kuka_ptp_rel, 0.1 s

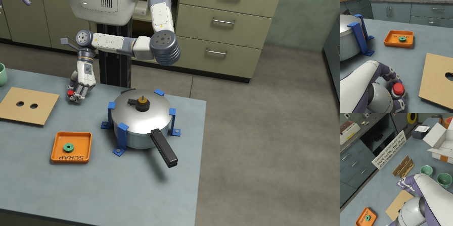R joints 108 57 -67 132 -105 99 -26, 483 -177 1155, 57 59 -58, 50 -80 -33, 96, tips 15 -12 123, 21 106 124, 4 106 125, -13 107 122, -28 104 102. L joints 81 19 -107 122 26 -96 160, 484 -13 819, 36 -43 -83, -77 -64 0, 26, tips 15 -25 124, 23 -66 125, 6 -66 125, -10 -40 59, -21 -40 54. Torso joints 600. Camera 1412 413 1777, -69 -3 -72, -14 99 9

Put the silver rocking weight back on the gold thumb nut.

R: PTP_REL {A1 0.03, A2 0.01, A3 0.03, A4 0.05, A5 0.04, A6 0.03, A7 0.04}
L: PTP_REL {A1 0.71, A2 0.18, A3 1.10, A4 0.66, A5 1.13, A6 -0.66, A7 -0.58}
L: GRIP(10.6)
L: SET_ring({ring_x 0.1, ring_y -0.9, ring_z -1.2})
